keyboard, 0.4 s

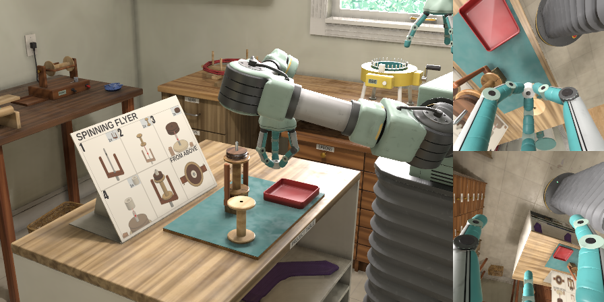R 620 332 1743, 0 100 0, -67 0 -75, 142, tips 0 -82 147, 71 41 147, -71 41 147. L 123 556 1379, -1 100 0, 87 0 -50, 16, tips 0 16 145, 14 -8 146, -13 -7 145. Base. Camera 745, 0 36 93, 100 0 0

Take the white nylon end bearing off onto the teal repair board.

L> d9 f90 s8 e2 x15 middle 0 -1 1
